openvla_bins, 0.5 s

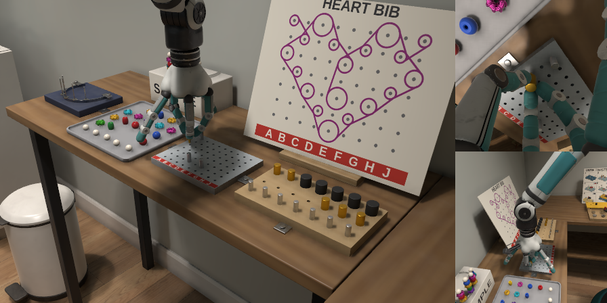R -84 -47 1003, 1 88 47, 71 33 -63, 11, tips 0 -14 146, 102 -33 138, 8 10 147, -8 10 147, -102 -34 138. Base. Camera 1280, -1 -88 -47

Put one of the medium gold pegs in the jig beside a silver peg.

129 129 127 128 128 128 0 128 128 128 128 128 128 128 128 128 128 128 128 128 128 128 128 128 128
